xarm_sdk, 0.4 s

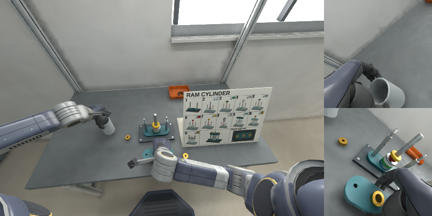R 327 -6 50, 0 0 -100, 100 1 0, 53, tips 15 12 124, 24 80 125, 6 80 125, -10 41 57, -22 41 51. L 483 255 124, 0 0 -100, -100 -1 0, 51, tips 15 -14 124, 24 -79 125, 6 -80 125, -10 -42 57, -22 -42 51. Base. Head -5 50. Camera 110 -5 647, 64 -6 -77, -9 -100 0
right.set_servo_cartesian([327.0, -5.8, 49.5, -180.0, 0.2, 90.5])
right.set_gripper_position(467)
right.move_thumb(15.1, 12.3, 124.5)
right.move_index(23.8, 79.9, 125.5)
right.move_middle(6.3, 80.0, 125.4)
right.move_ring(-10.1, 41.0, 56.6)
right.move_little(-21.6, 41.2, 51.2)
left.set_servo_cartesian([483.5, 255.1, 124.4, 179.8, -0.1, -89.5])
left.set_gripper_position(448)
left.move_thumb(15.1, -13.9, 124.4)
left.move_index(24.3, -79.3, 125.4)
left.move_middle(5.8, -79.7, 125.1)
left.move_ring(-10.2, -42.0, 56.8)
left.move_little(-21.7, -41.6, 51.5)
base.move(0.0, 0.0, 0.0)
head.move(-4.9, 49.9)

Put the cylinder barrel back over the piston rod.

right.set_servo_cartesian([326.9, -5.8, 51.1, -180.0, 0.2, 90.5])
right.set_gripper_position(336)
right.move_thumb(17.1, 42.8, 118.2)
right.move_index(22.5, 64.9, 123.4)
right.move_middle(5.4, 64.9, 122.0)
right.move_ring(-10.1, 43.0, 55.6)
right.move_little(-21.3, 41.3, 50.7)
left.set_servo_cartesian([481.3, 229.8, 160.0, 179.8, -0.1, -89.5])
left.set_gripper_position(316)
left.move_thumb(17.1, -43.7, 117.5)
left.move_index(22.4, -63.6, 122.6)
left.move_middle(6.0, -63.8, 121.1)
left.move_ring(-10.6, -42.3, 56.6)
left.move_little(-21.4, -41.7, 51.2)
base.move(0.1, -0.2, 0.0)
